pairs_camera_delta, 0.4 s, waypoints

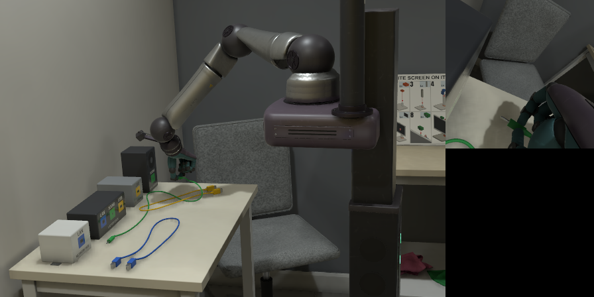R -143 106 1941, 2 95 31, 43 -28 86, 0, tips 20 36 105, 19 55 108, 6 45 63, -10 43 56, -22 42 51. Base. Camera 615, -5 -97 -25

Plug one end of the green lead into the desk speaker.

position x=-24 y=+1 z=+8 rotation rx=-2.1 ry=-9.5 rz=+0.2 thumb thumb_x=+1 thumb_y=+11 thumb_z=-6 index index_x=+1 index_y=-9 index_z=-5 middle middle_x=+0 middle_y=-1 middle_z=+0 ring ring_x=+0 ring_y=+0 ring_z=-1 little little_x=+0 little_y=+0 little_z=-1 | base forward=+0 left=+0 turn_left=+0.0
